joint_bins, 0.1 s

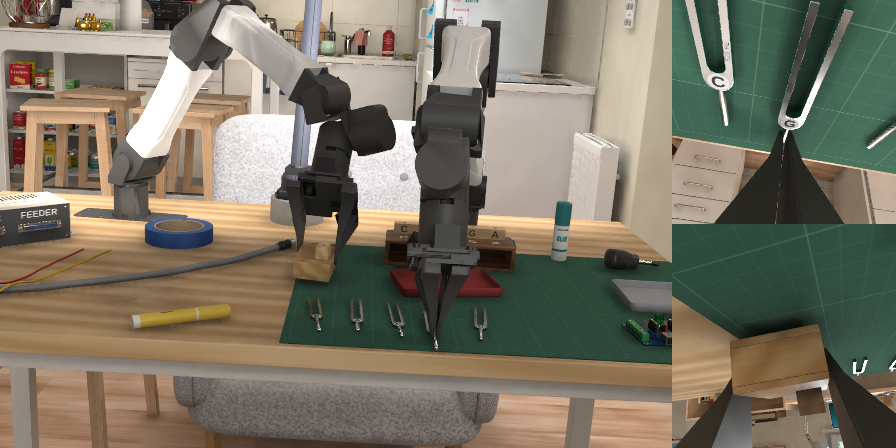R joints 66 34 86 42 130 60, 321 88 28, 68 -4 -73, 2 100 -4, 51. L joints 4 42 71 44 93 9, 558 266 14, 39 3 -92, -10 100 -1, 3. Camera 1519 255 371, -96 -11 -24, -13 99 4

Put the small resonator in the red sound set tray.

127 122 130 124 124 114 141 128 125 126 136 126 130 0
